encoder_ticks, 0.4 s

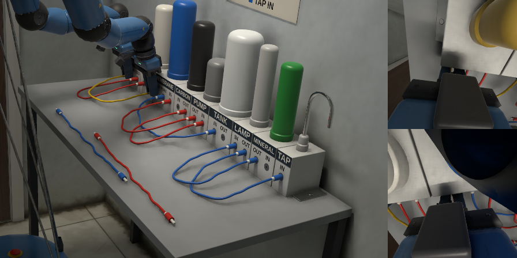R joints -38 28 57 -9 -73 40, 542 104 54, 25 0 -97, 0 -100 0, 12. L joints 11 11 82 2 -81 -11, 543 296 52, 21 0 -98, 0 -100 0, 13. Torso joints 737. Base. Camera -353 -1500 684, 52 77 -38, 85 -52 9
1612,2364,2694,1940,1217,2507,12,2173,2169,2985,2076,1128,1919,13,737,0,0,2048

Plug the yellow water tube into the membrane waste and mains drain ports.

1612,2361,2701,1940,1214,2507,27,2174,2164,2993,2077,1126,1918,28,737,-1,0,2049
